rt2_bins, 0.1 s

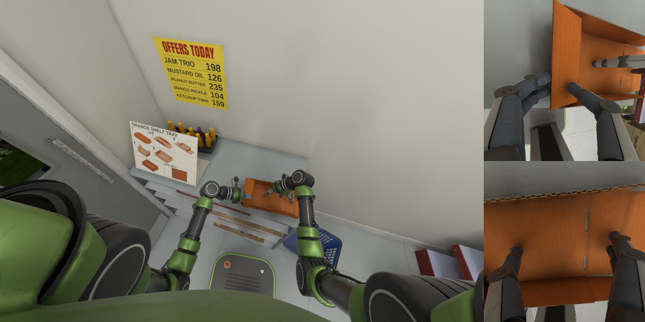R 480 -129 22, 0 -3 -100, -4 -100 3, 126, tips 0 -75 145, 12 74 147, -12 74 147. L 440 48 59, 34 -36 -87, -9 -93 35, 24, tips 0 12 145, 12 -28 146, -12 -29 146. Base. Camera 100 11 862, 57 9 -81, 16 -99 0

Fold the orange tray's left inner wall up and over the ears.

0 128 128 125 128 128 128 0 128 128 128 128 128 128 128 128 128 128 128 128 128 128 128 237 128 128 128 128 128 128 128 128 128 128 128 128
